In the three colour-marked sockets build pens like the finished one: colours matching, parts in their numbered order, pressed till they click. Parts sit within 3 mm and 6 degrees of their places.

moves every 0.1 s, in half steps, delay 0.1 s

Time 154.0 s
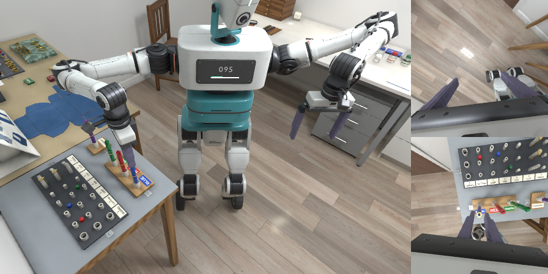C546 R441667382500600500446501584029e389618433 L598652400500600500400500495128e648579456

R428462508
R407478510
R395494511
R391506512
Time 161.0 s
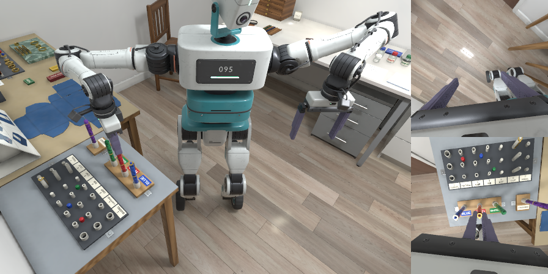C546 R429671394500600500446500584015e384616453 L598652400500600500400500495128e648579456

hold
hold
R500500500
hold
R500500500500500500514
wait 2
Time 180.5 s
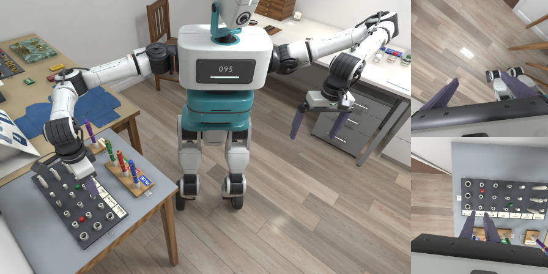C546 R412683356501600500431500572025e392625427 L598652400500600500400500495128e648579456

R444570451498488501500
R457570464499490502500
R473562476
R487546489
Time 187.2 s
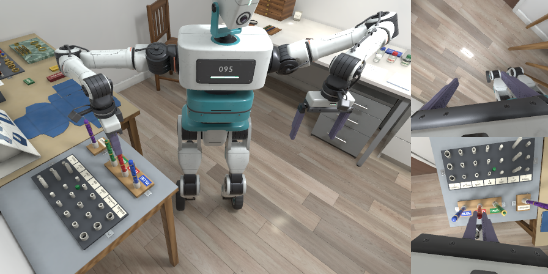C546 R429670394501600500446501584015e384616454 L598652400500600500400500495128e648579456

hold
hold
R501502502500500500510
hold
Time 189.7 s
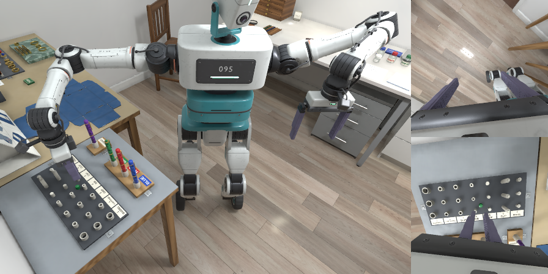C546 R389693380501600500446500584025e383617454 L598652400500600500400500495128e648579456

R491542496
R498526499
R500516500
R500508500
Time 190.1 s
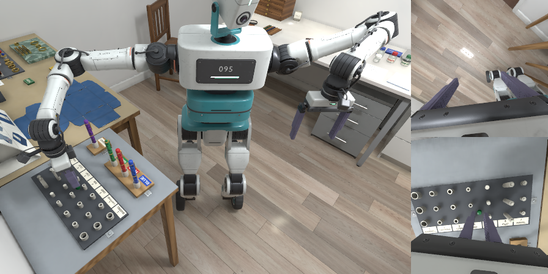C546 R388700380501600500446500584025e384618453 L598652400500600500400500495128e648579456

hold
hold
hold
R502512499
R502524499
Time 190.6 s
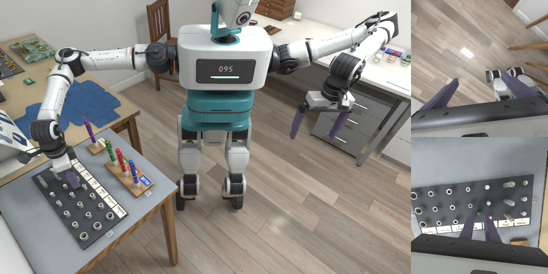C546 R388700379500600500446501584025e384618453 L598652400500600500400500495128e648579456

R500526500
R500522500
R500516500
R499510498
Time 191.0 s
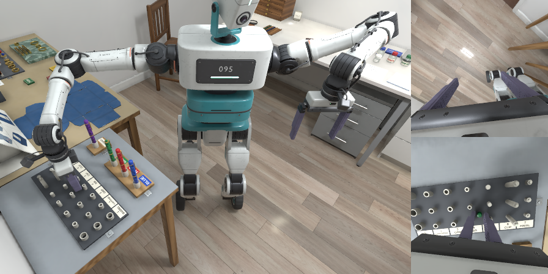C546 R388705380500600500446500584025e384619453 L598652400500600500400500495128e648579456

R500506500
hold
hold
hold
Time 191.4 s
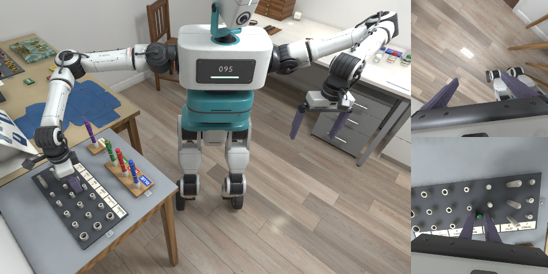C546 R388706379500600500446500584025e384620452 L598652400500600500400500495128e648579456

R500500500500500500475
hold
hold
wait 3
R502490499
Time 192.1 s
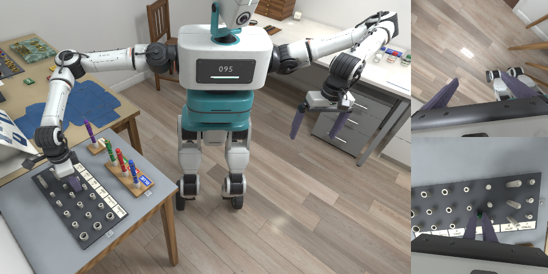C546 R388706380500600500446500584015e384620452 L598652400500600500400500495128e648579456

R500476500
R501452502
R503426503
R511408512
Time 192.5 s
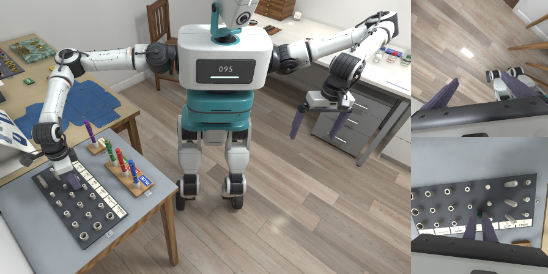C546 R388699380500600499446501584015e383617454 L598652400500600500400500495128e648579456

R527404524
R541408539
R550416549
R558424557e500482541
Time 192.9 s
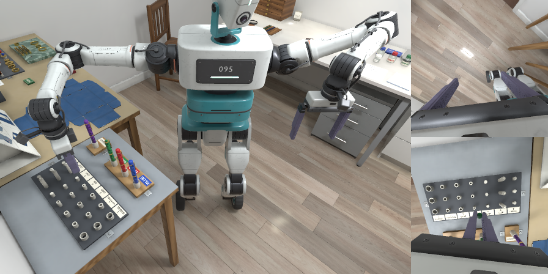C546 R394678386500600499446501584015e383612462 L598652400500600500400500495128e648579456

R564434564e502488541
R564446564
R564458564
R555474554
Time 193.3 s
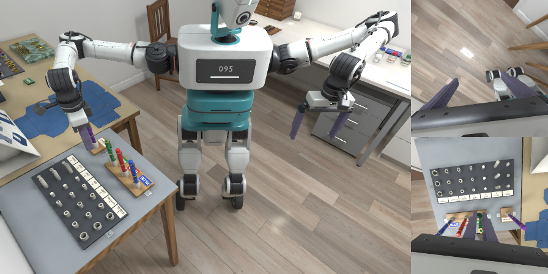C546 R408665400500600499446501584015e384609472 L598652400500600500400500495128e648579456

R541494539
R524510523
R511520510
R504522501
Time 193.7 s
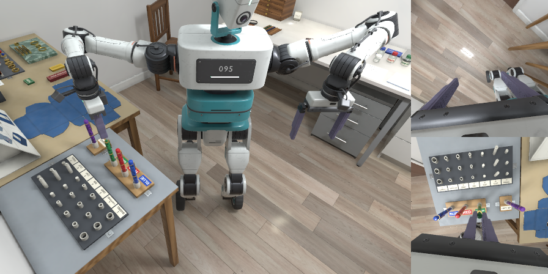C546 R415664407500600500446500584015e384608475 L598652400500600500400500495128e648579456

R500518500
hold
R500502500
hold
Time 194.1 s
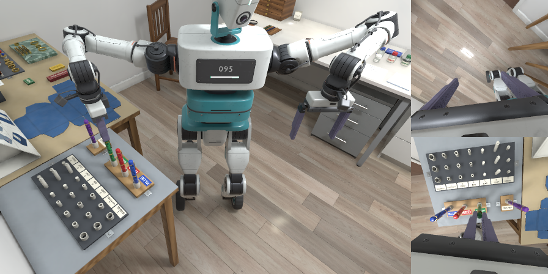C546 R415667407500600500446500584015e385607476 L598652400500600500400500495128e648579456

hold
R500502500
R500506500
R500510500
R500510500
R500510500
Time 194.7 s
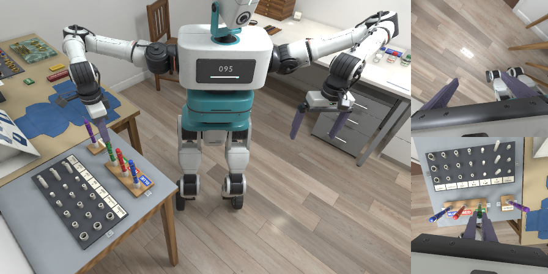C546 R415668407501600500446500584015e385607476 L598652400500600500400500495128e648579456

R500512500
R500512500
R500510500
R500514500
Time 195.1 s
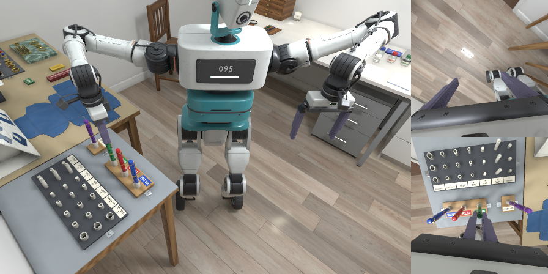C546 R415670407500600499446501584015e385607476 L598652400500600500400500495128e648579456

R500518500
R501522502
R498502499500500500500
R498502501
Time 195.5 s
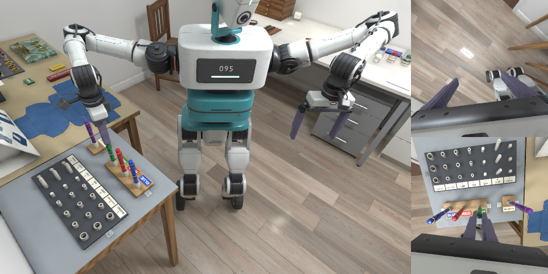C546 R416670407500600499446501584015e385607476 L598652400500600500400500495128e648579456

hold
hold
hold
hold
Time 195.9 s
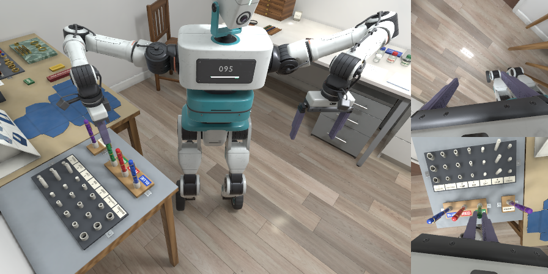C546 R415670407500600499446501584015e385607476 L598652400500600500400500495128e648579456

R500500500
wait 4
R500500500500500500517
hold
hold
hold
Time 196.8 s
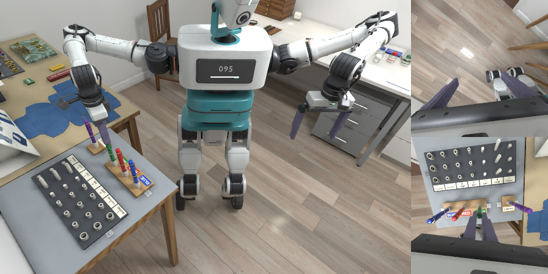C546 R415670407500600499446501584032e385607476 L598652400500600500400500495128e648579456

hold
hold
R500494500
R500480500
R499458502
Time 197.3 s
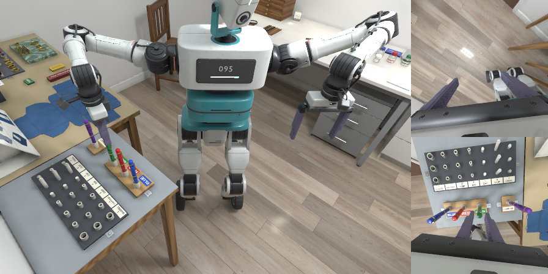C546 R415668407500600499446501584032e385607476 L598652400500600500400500495128e648579456

R493432506
R484418517
R470414528
R460426537502500499500e512474538
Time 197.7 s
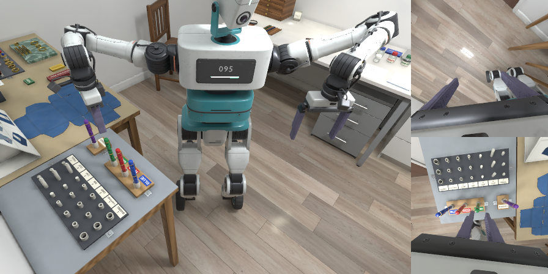C546 R412652411500600499446501584032e385607478 L598652400500600500400500495128e648579456

R455448543e523454556
R460470537e527452555
R470486528e524464545
R482496517e518474530
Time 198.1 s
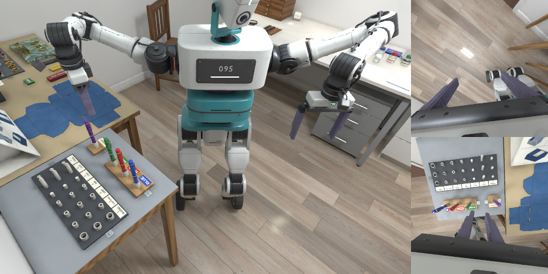C546 R403644418500600500446501584032e390598489 L598652400500600500400500495128e648579456

hold
R498500501
hold
hold
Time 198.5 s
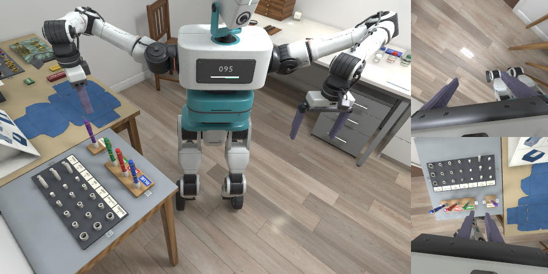C546 R402644419500600500446501584032e391596491 L598652400500600500400500495128e648579456

hold
hold
hold
hold
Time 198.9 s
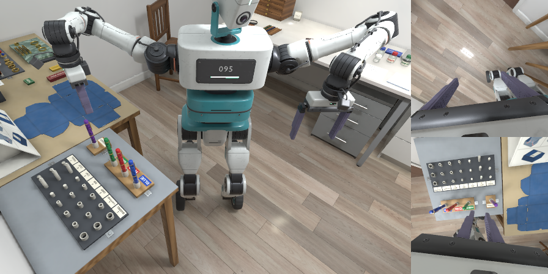C546 R402644419500600500446500584032e391596491 L598652400500600500400500495128e648579456

hold
hold
hold
hold
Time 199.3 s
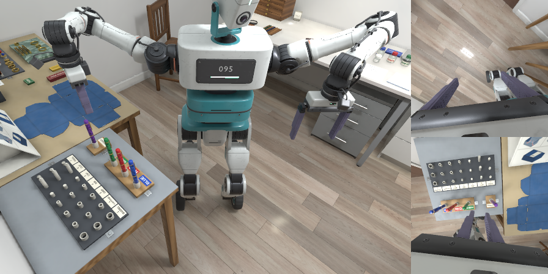C546 R402644419500600500446500584032e391596491 L598652400500600500400500495128e648579456

done
